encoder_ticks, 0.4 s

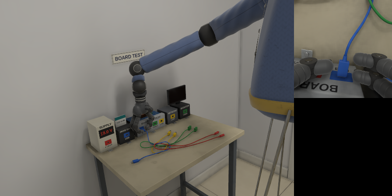R joints 69 34 -93 79 -71 -15 53, 815 -229 43, 1 0 -100, 18 98 0, 30, tips 0 -27 159, 15 25 160, -15 26 160. Torso joints 915. Base. Camera 53 648 585, 60 -74 -29, -79 -60 -10
2832,2431,986,2942,1239,1875,2653,30,0,-27,159,15,25,160,-15,26,160,915,0,0,2048

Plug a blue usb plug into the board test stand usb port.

2845,2442,984,2977,1226,1877,2680,30,0,-26,158,15,26,160,-15,27,160,915,0,0,2048
